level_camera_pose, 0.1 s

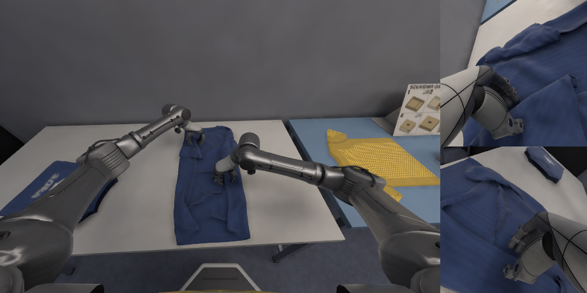R 28 618 370, 14 99 0, -99 14 -3, 31, tips 15 28 135, 25 75 135, 6 75 135, -11 74 132. L -141 619 616, -13 99 -5, -92 -14 -37, 32, tips 15 -26 134, 25 -74 135, 6 -74 135, -11 -75 131. Base. Head 0 46. Camera 645, 0 72 69, 100 0 0
R507655342514599500401514497031t500500500i500500500m500500500r500500500 L465655404487599495408486463032t500500500i500500500m500500500r500500500 B500500500 E500500

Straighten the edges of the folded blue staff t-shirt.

R507655342514599500401514497022t501504500i500496500m500495500r500494500 L465655404487599495408486463024t501496500i500505500m500505500r500505500
